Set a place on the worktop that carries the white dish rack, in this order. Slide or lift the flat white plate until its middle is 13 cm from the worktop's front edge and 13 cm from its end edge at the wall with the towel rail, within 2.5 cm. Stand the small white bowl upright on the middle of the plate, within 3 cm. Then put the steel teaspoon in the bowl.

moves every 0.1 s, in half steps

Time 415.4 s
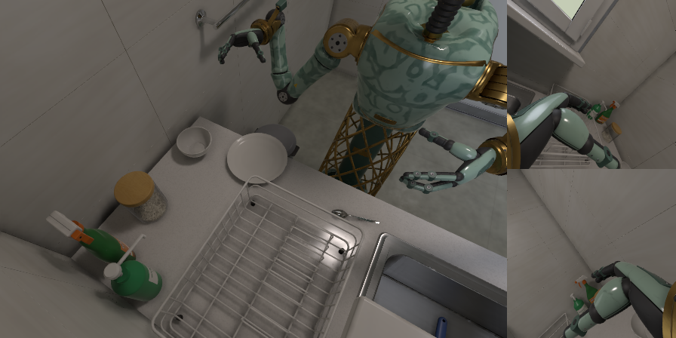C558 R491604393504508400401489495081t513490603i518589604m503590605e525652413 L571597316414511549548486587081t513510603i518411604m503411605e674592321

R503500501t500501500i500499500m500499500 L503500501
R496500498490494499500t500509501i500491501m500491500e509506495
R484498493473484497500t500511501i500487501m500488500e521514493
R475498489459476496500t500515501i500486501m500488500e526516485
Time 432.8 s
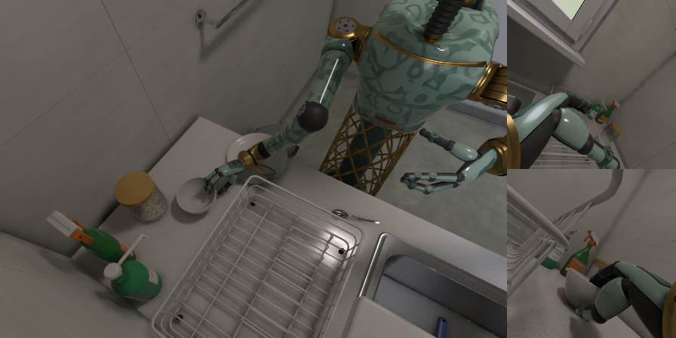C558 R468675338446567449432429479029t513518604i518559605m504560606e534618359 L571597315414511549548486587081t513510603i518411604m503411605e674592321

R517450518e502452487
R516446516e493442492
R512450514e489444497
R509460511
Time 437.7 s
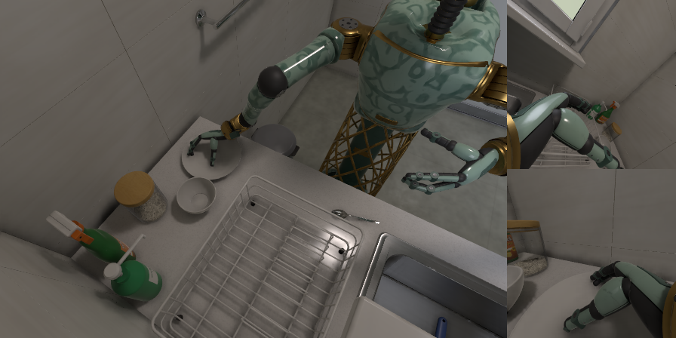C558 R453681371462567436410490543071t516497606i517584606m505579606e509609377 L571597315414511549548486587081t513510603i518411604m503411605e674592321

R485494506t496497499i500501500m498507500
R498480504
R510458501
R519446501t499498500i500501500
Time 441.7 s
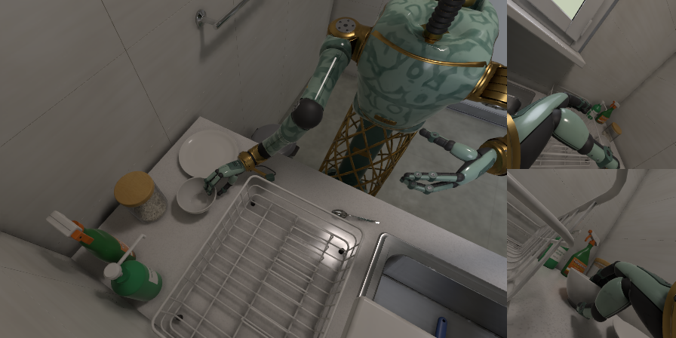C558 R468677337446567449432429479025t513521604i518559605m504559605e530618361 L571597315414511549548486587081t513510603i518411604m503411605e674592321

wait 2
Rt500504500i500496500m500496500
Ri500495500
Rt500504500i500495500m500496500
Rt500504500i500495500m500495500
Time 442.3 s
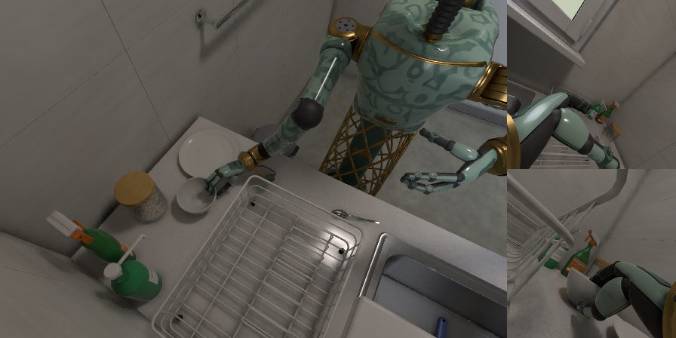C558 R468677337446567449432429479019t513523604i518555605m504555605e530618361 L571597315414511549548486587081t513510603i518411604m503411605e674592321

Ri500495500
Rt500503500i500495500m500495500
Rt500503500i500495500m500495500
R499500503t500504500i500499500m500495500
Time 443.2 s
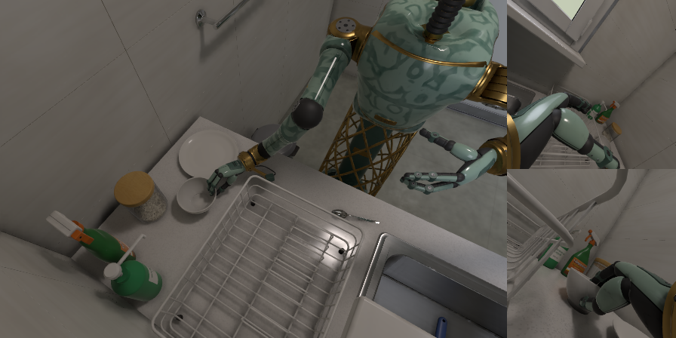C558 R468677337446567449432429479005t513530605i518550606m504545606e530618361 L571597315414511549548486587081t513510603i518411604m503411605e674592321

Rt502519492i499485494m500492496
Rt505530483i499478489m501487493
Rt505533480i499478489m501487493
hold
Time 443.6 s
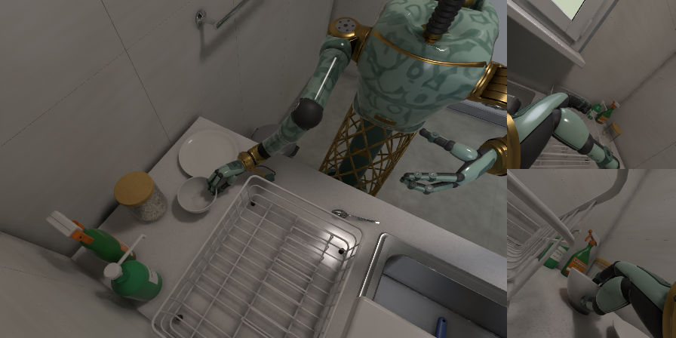C558 R468677337446567449432429479000t512533603i517546604m501543604e530618361 L571597315414511549548486587081t513510603i518411604m503411605e674592322

hold
hold
hold
R500466509
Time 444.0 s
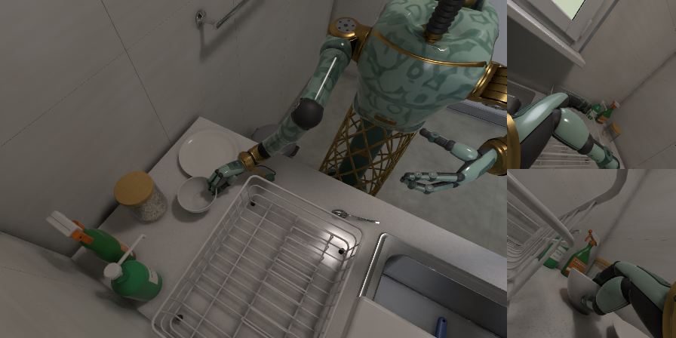C558 R468677337446567449432429479000t512533603i517546604m503543604e530618361 L571597315414511549548486587081t513510603i518411604m503411605e674592322

R502436520
R505444553498504501500
R507468586498508501500
R508486603501510502500
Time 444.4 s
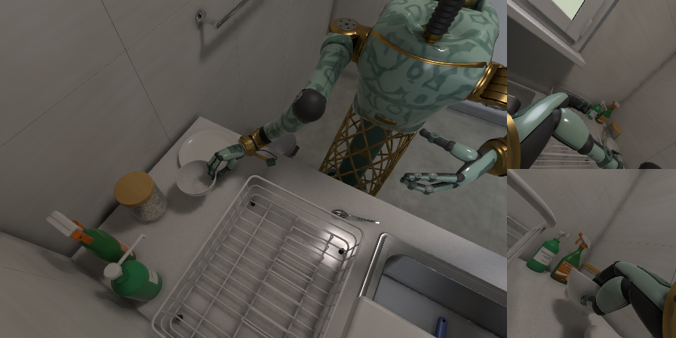C558 R469666348445567451432430481000t513533603i517546604m503543604e530609359 L571597315414511549548486587081t513510603i518411604m503411605e674592322

R509496608501512502500
R508502606498512501500
R506508600498510501500e474538524
R506524579501508502500
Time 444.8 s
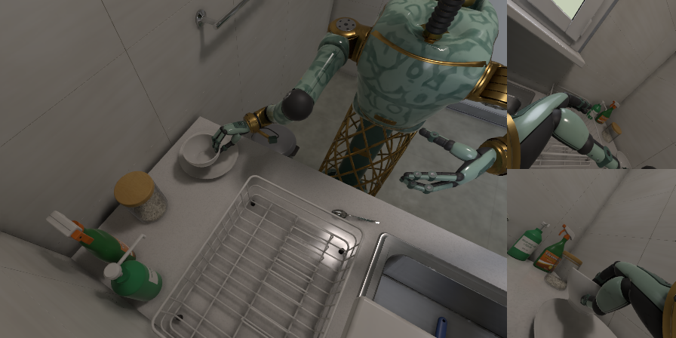C558 R470666370441567455430430487000t513533603i517546604m503543604e524615364 L571597316414511549548486587081t513510603i518411604m503411605e674592321

R504538555501506502500
R502540529
R503534510
R502518503
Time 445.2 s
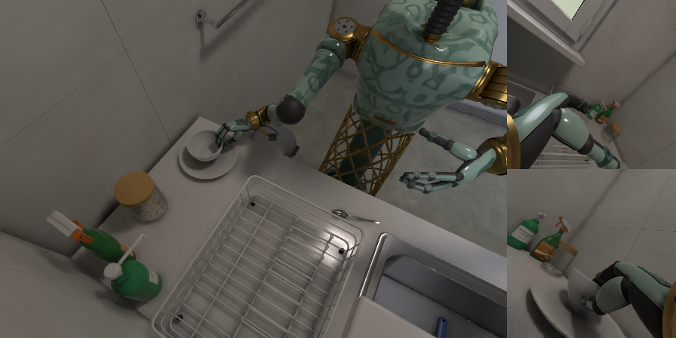C558 R470674378439567457430429488000t513533603i517546604m503543604e522623368 L570597316414511549548486587081t513510603i518411604m503411605e674592321

hold
R503500501
hold
hold
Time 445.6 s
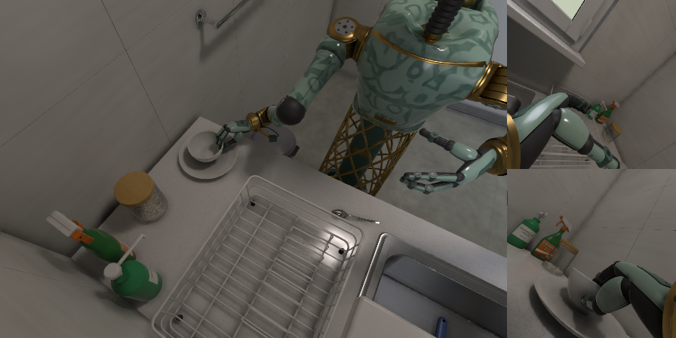C558 R471675378439567457430429488000t513533603i517545604m503543604e522624369 L571597316414511549548486587081t513510603i518411604m503411605e674592321

hold
hold
R499502503
hold
R501500502
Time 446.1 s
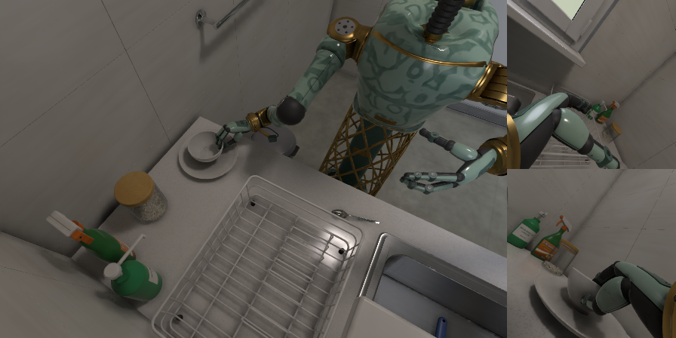C558 R471675378439567457431429488000t513533603i517545604m503543604e522624369 L571597316414511549548486587081t513510603i518411604m503411605e674592321

hold
hold
Rt502518492i500490495m501494497
Rt499500500i500499500m500499500
Rt500499500i500501500m500501500
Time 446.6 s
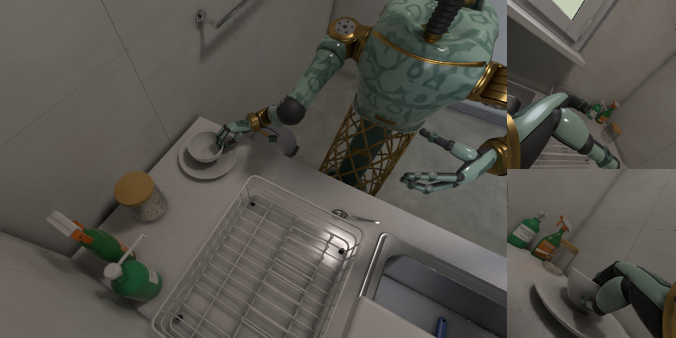C558 R471675377439567457431429488000t513533603i517546604m503543604e522624369 L571597316414511549548486587081t513510603i518411604m503411605e674592321

Rt500498500i500503500m500503500
Rt501498500i500504500m500504500
Rt500493500i500509500m500511500
Rt500488500i500511501m500514500
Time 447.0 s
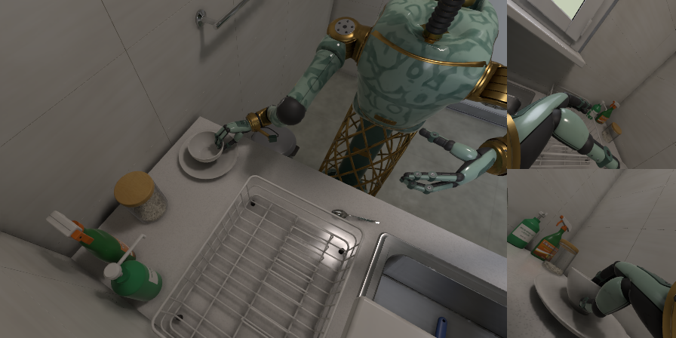C558 R471675378439567457430429488008t513528604i517550604m503548605e522624369 L571597316414511549548486587081t513510603i518411604m503411605e674592321

Rt500490501
Rt500494501i501505501m501507501
hold
hold
hold
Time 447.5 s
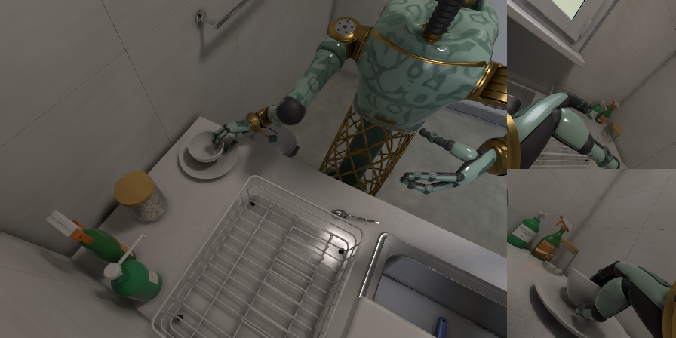C558 R471675378439567457430429488028t512519605i518559605m504560605e522624369 L571597316414511549548486587081t513510603i518411604m503411605e674592321

R505490504
R513472511
R521456516
R521446516
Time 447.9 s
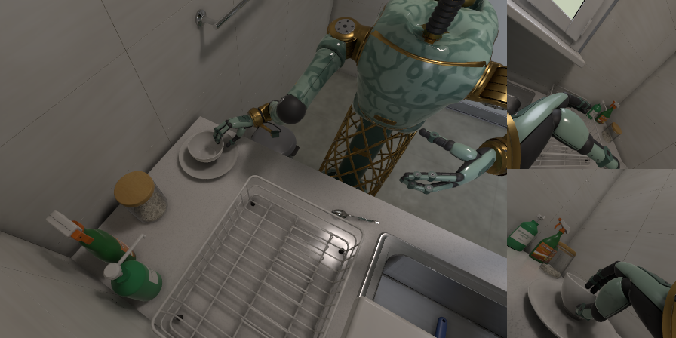C558 R473670379439567457430429488028t512519605i518559606m504560605e522621367 L571597316414511549548486587081t513510603i518411604m503411605e674592321

R517448513
R512454509
R508468507
R503486505
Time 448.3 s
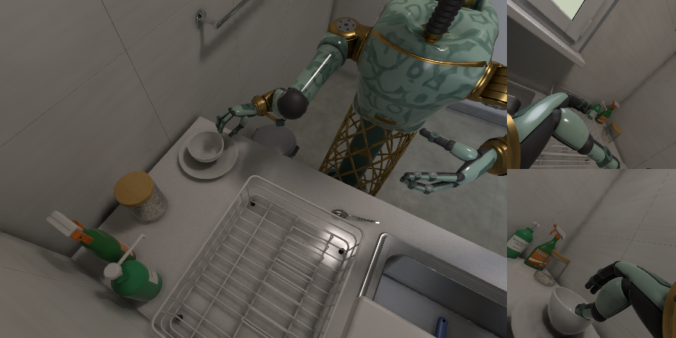C558 R476660381439567457430429488028t512519605i518559606m504560605e521615365 L571597316414511549548486587081t513510603i518411604m503411605e674592321

hold
hold
hold
Ri499502500m500499499
Rt500494501i499509502m500492495
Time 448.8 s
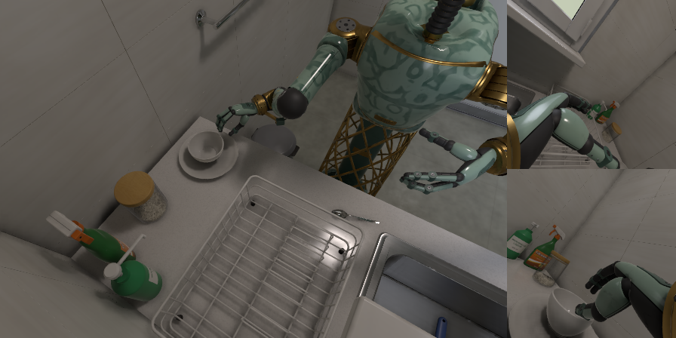C558 R476660381439567457430429488029t512518605i518560606m504559605e521615365 L571597316414511549548486587081t513510603i518411604m503411605e674592321

Rt500483501i497520501m501480480
R501500502t500475499i496524499m501479468
Rt500476497i496521496m502486467
Rm502495477
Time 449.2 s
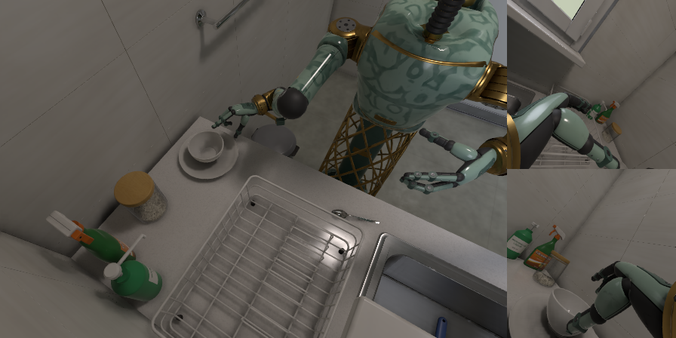C558 R476660381439567457430429488055t512494604i513586605m505537571e521615365 L571597316414511549548486587081t513510603i518411604m503411605e674592321

Rm500498490
Rm500499495
Rm500500497
R509504495501498497500t501507501i500494499
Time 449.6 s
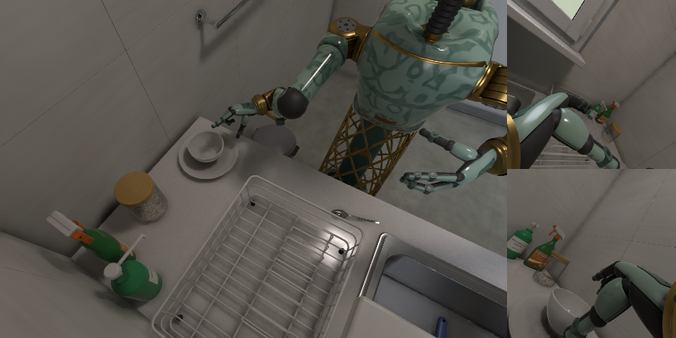C558 R476660381439567457430429488059t512490603i513586605m505536563e521615365 L571597316414511549548486587081t513510603i518411604m503411605e674592321

R526510476502488492500t501513497i500488491
R543516459504480486500t500516491e535500476
R555520448506474483500t500514487i500490487
R561522442508472482500t500511489i500490492
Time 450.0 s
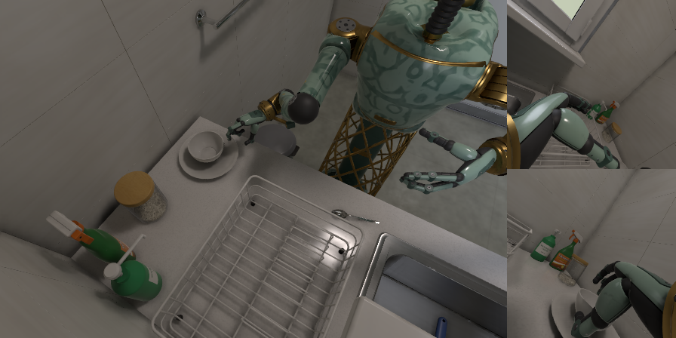C558 R487664371454575452426438474033t513508594i513570594m505537563e528614361 L571597316414511549548486587081t513510603i518411604m503411605e674592321

R563522441508472482500t501511494i501489496
R561522442507470480500t501511498i501490499
R561522442507470480500t501505499i501495500e523466484
R562520444507470480500t500502500i500496500e503454494
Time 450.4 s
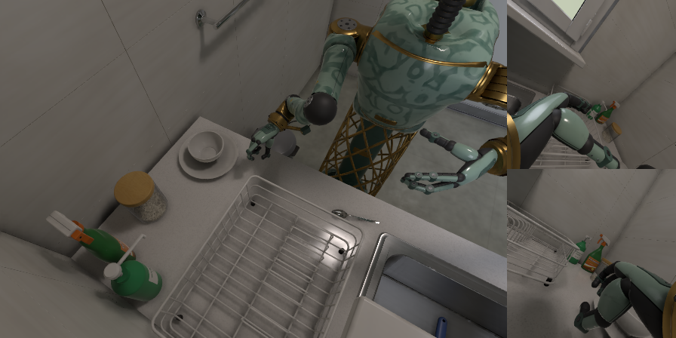C558 R500668359474582449426449457018t514517591i514560592m505537563e536610357 L571597315414511549548486587081t513510603i518411604m503411605e674592321

R563518445507470480500i500498500e498452497
R566514446507470480500e497452502
R570510449507470480500t500503500e493448504
R571508450509470479500t500502499i500497499m500500499e489446509
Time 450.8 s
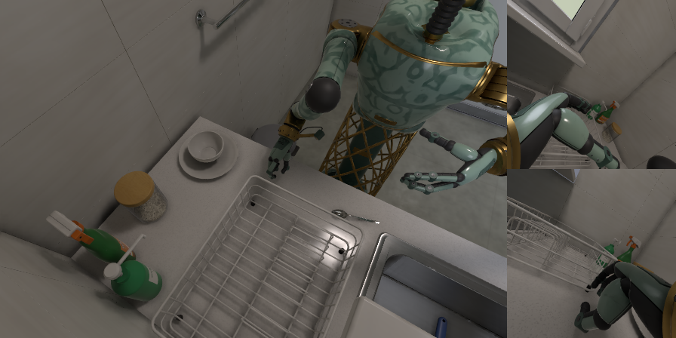C558 R515672347497587451431463438017t514518591i514558592m505537563e535600356 L571597315414511549548486587081t513510603i518411604m503411605e674592321

R572504452509470479500t500501500i500499500e492448509
R575500455507470480500t500503499i500497499e494456510
R578498455507472480500t501502500i500501500e504460507
R579496457507472480500m500500501e500462509
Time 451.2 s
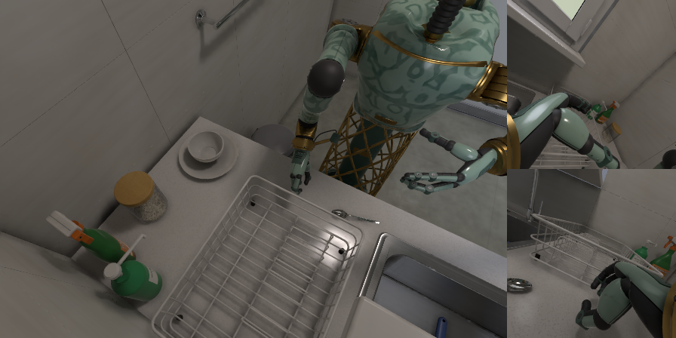C558 R535672336523589460444479420013t514521590i514557591m505537562e535590358 L571597315414511549548486587081t513510603i518411604m503411605e674592321

R580492459506470478500
R581490461506470478500
R583490460507472480500e506478506
R583492460507472480500e497486506
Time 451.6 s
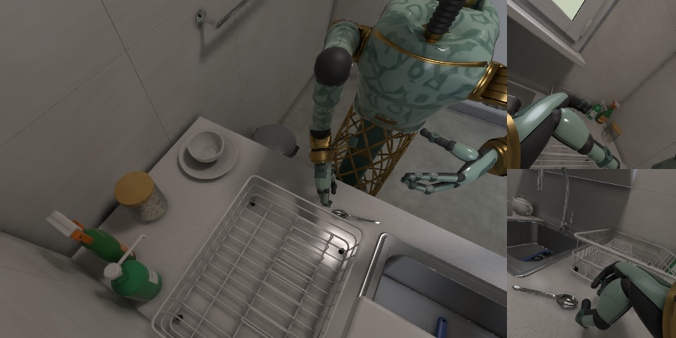C558 R555670327544586473460491409013t515521590i514558591m505537563e537584359 L571597315414511549548486587081t513510603i518411604m503411605e674592321

R584496461507470480500
R577510465505474481500
R559534474505482485500
R540550482503488489500
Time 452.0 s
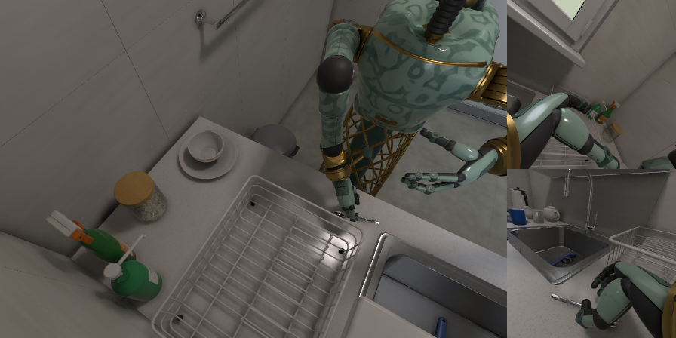C558 R570675320557581486476499403013t515521590i514558591m505537563e539587358 L571597315414511549548486587081t513510603i518411604m503411605e674592321

R521550493e490560490
R507538501e485546497
R502518503500500500500
R499504503
